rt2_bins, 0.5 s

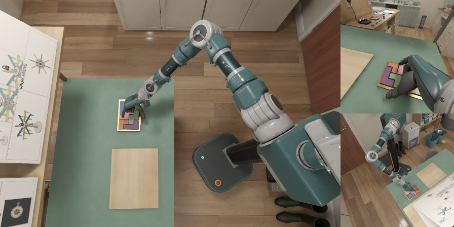R 426 -482 69, 29 44 -85, 84 -55 0, 65, tips 15 -8 124, 15 101 125, 6 44 72, -10 41 61, -21 39 56. Base. Camera 400 -165 1172, -13 -21 -97, -86 50 0

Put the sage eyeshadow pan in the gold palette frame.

0 139 183 159 128 127 100 64 128 128 128 128 129 128 128 128 128 128 128 129 128 128 129 128 128 128
